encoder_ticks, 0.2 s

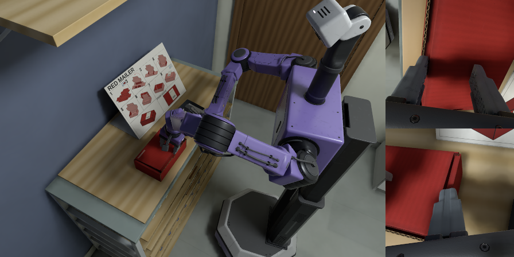R joints 74 26 80 109 -6 89 65, 533 2 954, 75 11 -65, 14 -99 0, 0. L joints 124 14 35 98 -52 -46 -29, 537 102 963, 20 -4 -98, 96 -19 20, 57. Torso joints 824. Base. Camera 253 736 1927, 17 -61 -77, -96 -30 2
2890,2340,2963,3291,1983,3057,2783,0,3459,2205,2441,3162,1461,1526,1715,57,824,0,0,2048

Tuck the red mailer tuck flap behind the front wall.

2885,2337,2962,3281,1995,3050,2779,0,3481,2210,2435,3185,1452,1535,1725,56,823,0,0,2048
